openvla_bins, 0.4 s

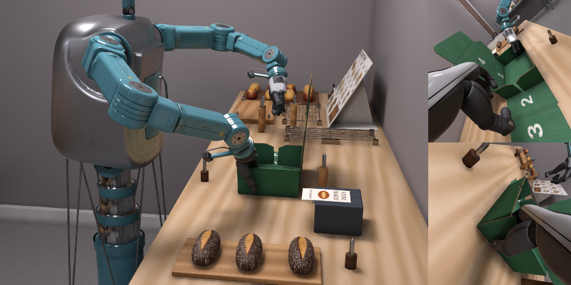R 111 125 1599, 30 93 22, 19 -28 94, 4, tips 15 43 123, 21 61 125, 4 62 125. L 205 -85 1898, 2 100 8, -8 -8 99, 30, tips 16 -16 107, 16 -78 108, 6 -44 74. Base. Camera 593, 0 -96 -28

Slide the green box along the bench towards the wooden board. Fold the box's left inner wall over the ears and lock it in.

128 128 128 128 128 128 26 125 116 132 129 139 131 128 134 130 135 143 138 133 128 127 80 128 128 128 128 128 128 128 128 128 128 128 128
